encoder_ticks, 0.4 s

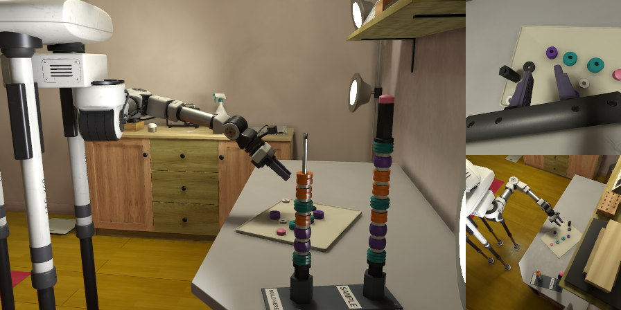R joints -92 94 101 117 109 32 -23, 760 204 138, 72 -17 -67, -22 -98 1, 35. Torso joints 673. Base. Camera 583 -1172 499, 0 98 -21, 100 -1 -1
1006,3113,3198,3379,3283,2414,1785,35,673,0,0,2048

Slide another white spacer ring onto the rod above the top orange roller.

996,3062,3218,3265,3367,2426,1719,35,668,0,0,2048
